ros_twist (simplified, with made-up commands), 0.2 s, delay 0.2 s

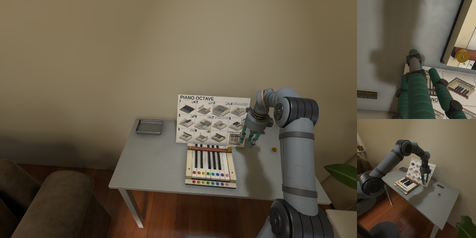R 637 -155 109, 4 -2 -100, -80 59 -4, 43. Base. Camera 23 176 800, 74 6 -67, 8 -100 0

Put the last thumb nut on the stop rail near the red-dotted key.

twist: {linear: {x: 0.057, y: -0.215, z: 0.000}, angular: {x: -0.05, y: -0.11, z: 0.00}}
gripper: {position: 0.043}
cmd_vel: {linear: {x: 0.000, y: 0.000}, angular: {z: 0.00}}
